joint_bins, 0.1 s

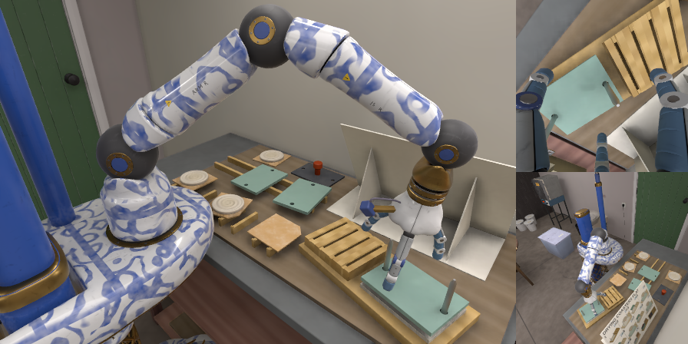R joints 43 49 -25 79 28 66 -91, 366 -424 902, 4 17 -98, 96 27 9, 142, tips 0 -82 147, 70 41 147, -71 41 147. Torso joints 538. Base. Camera -169 -596 1360, 61 64 -47, 71 -71 -4

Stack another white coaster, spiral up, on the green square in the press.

121 122 122 138 129 125 131 255 128 128 128 128 128 128 128 128 128 127 128 128 128
